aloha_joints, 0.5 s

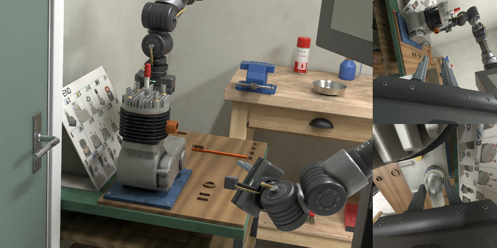R joints 86 31 -112 80 -66 1 81, 572 -291 1003, 0 0 -100, 85 -52 0, 42. L joints 55 45 -98 64 6 67 -67, 536 225 1031, 1 -100 -9, -53 -8 84, 30. Torso joints 932. Base. Camera 1111 1360 1542, -35 -89 -31, -94 34 8
[0.958, 0.780, -1.710, 1.120, 0.097, 1.169, -1.177, 0.27, 1.501, 0.545, -1.946, 1.392, -1.151, 0.009, 1.407, 0.38, 0.932, 0.000, 0.000, 0.000]

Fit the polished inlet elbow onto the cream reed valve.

[0.958, 0.781, -1.710, 1.122, 0.097, 1.168, -1.177, 0.27, 1.551, 0.570, -1.924, 1.455, -1.205, 0.022, 1.437, 0.38, 0.932, 0.000, 0.000, 0.000]
